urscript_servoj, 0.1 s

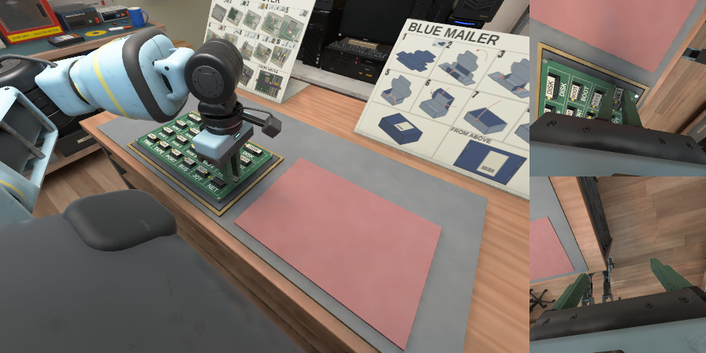R joints 153 57 -87 102 -64 115 -128, 436 -316 284, 0 0 -100, 0 -100 0, 110. L joints 116 70 -77 128 94 -98 -22, 400 310 69, 0 -1 -100, -98 -18 0, 15. Torso joints 366. Base. Head 39 46. Camera 190 51 408, 53 44 -73, 63 -77 0
servoj([2.6632, 0.9907, -1.5139, 1.7823, -1.1222, 2.0082, -2.2393]) # right
rq_move(0) # right
servoj([2.0176, 1.2157, -1.3445, 2.2294, 1.6471, -1.7035, -0.3759]) # left
rq_move(220) # left
set_torso([0.366])
set_base([0.000, 0.000, 0.0000])
set_head([0.6855, 0.8114])

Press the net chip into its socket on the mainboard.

servoj([2.6613, 0.9910, -1.5152, 1.7816, -1.1241, 2.0078, -2.2409]) # right
servoj([1.9833, 1.3122, -1.3391, 2.2443, 1.6303, -1.6810, -0.5991]) # left
rq_move(236) # left
set_head([0.6841, 0.8106])
